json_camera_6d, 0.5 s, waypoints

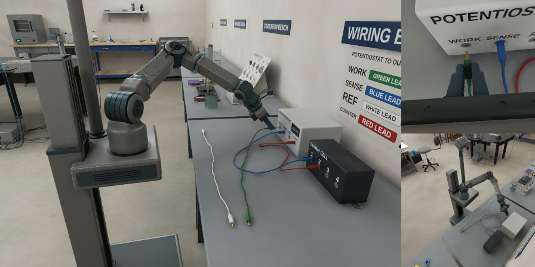R 327 -34 1248, 63 69 36, 9 40 -91, 11. Base. Camera 1375, -1 -92 -40
{"arm": {"position": [0.327, -0.034, 1.248], "rotation": [0.774, -0.606, -0.183, 0.094, 0.396, -0.914], "gripper": 0.011}, "base": [0.000, 0.000, 0.000]}

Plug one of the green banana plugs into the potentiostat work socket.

{"arm": {"position": [0.339, -0.036, 1.250], "rotation": [0.774, -0.607, -0.182, 0.095, 0.395, -0.914], "gripper": 0.000}, "base": [0.000, 0.000, 0.000]}
